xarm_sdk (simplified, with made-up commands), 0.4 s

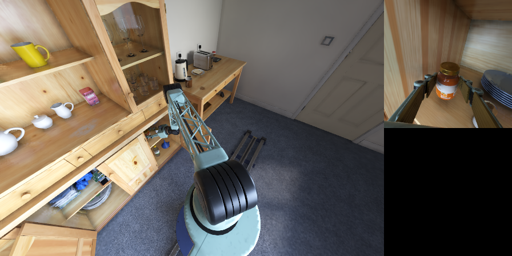R 932 -244 531, 81 47 -35, 51 -86 1, 70. Camera 29 148 1584, 41 -53 -74, -79 -61 0
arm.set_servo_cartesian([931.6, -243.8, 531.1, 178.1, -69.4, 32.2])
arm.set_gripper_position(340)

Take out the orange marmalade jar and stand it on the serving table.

arm.set_servo_cartesian([849.7, -271.5, 562.4, 179.5, -69.7, 23.2])
arm.set_gripper_position(293)
